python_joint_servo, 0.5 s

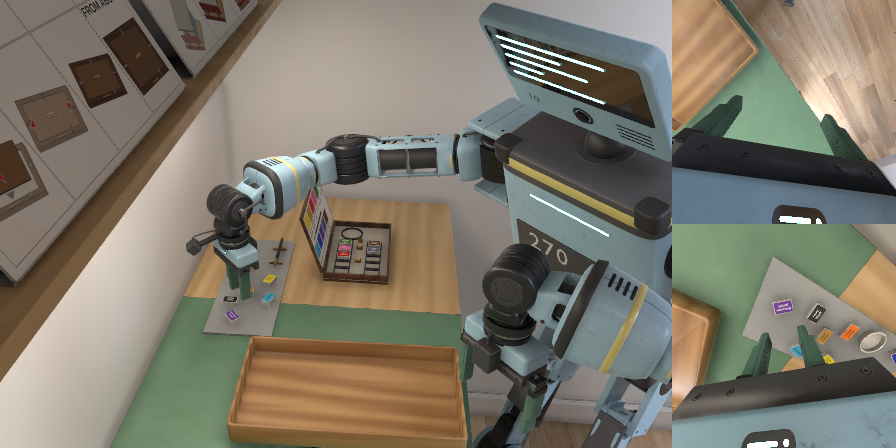R joints 95 52 -75 63 -99 91 8, 568 -468 84, -3 0 -100, 5 -100 0, 37. L joints 118 38 -84 103 -81 99 -114, 470 168 244, 0 0 -100, 0 100 0, 110. Torso joints 464. Base. Camera 1054 619 949, -48 -71 -51, -83 56 1
right.servo_j([1.654, 0.902, -1.318, 1.103, -1.726, 1.581, 0.133])
right.gripper.move(0.037)
left.servo_j([2.055, 0.660, -1.472, 1.796, -1.410, 1.730, -1.985])
left.gripper.move(0.110)
torso.move(0.464)
base.move(0.000, 0.000, 0.000)

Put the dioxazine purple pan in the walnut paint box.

right.servo_j([1.629, 0.815, -1.327, 0.940, -1.753, 1.511, 0.099])
left.servo_j([2.055, 0.661, -1.472, 1.796, -1.410, 1.729, -1.986])
